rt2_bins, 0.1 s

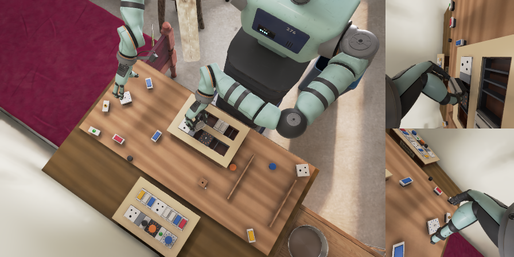R 508 -352 173, 0 0 -100, 100 0 0, 81, tips 13 -10 103, 18 89 104, 3 90 105. L 477 -70 116, 22 48 -85, -91 41 -1, 26, tips 13 -12 104, 13 -64 105, 5 -38 52. Base. Camera 708 57 1107, -20 -13 -97, -55 83 0

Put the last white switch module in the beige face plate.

0 128 128 128 128 128 128 0 128 128 128 128 128 128 128 128 128 119 122 128 127 127 143 221 128 128 128 128 128 128 128 128 128 128 128 128
